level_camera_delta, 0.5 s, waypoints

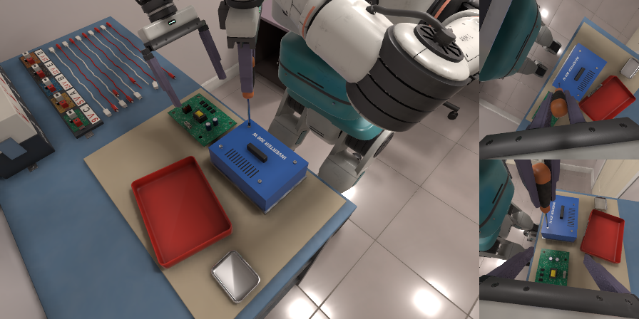R -121 442 526, 34 87 -37, -74 1 -67, 128. L -1 385 474, 1 100 1, -13 1 -99, 29. Base. Camera 614, -4 82 57, 100 5 0

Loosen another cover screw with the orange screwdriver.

L500505500500399500471 B500500500
